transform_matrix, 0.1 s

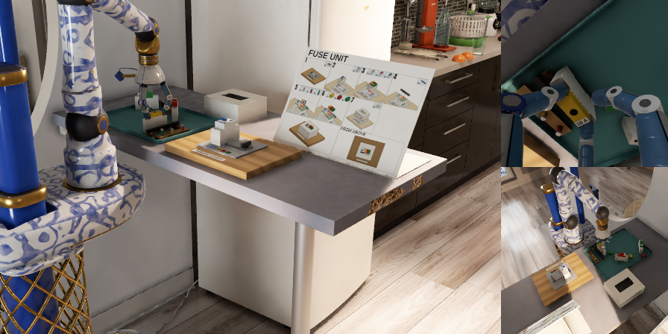R 342 83 65, 0 -1 -100, 91 42 0, 38, tips 0 -31 146, 16 9 142, -26 19 146. Base. Camera -803 -1394 614, 68 63 -37, 68 -73 1
matrix: -0.425 0.905 0.000 0.342 0.905 0.425 -0.008 0.083 -0.008 -0.003 -1.000 0.065; gripper: 0.038; thumb: 0.000 -0.031 0.146; index: 0.016 0.009 0.142; middle: -0.026 0.019 0.146
base: 0.000 0.000 0.000

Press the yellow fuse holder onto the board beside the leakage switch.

matrix: -0.425 0.905 0.001 0.342 0.905 0.425 -0.007 0.083 -0.007 -0.002 -1.000 0.068; gripper: 0.020; thumb: 0.000 -0.019 0.142; index: 0.012 0.007 0.141; middle: -0.014 0.006 0.141
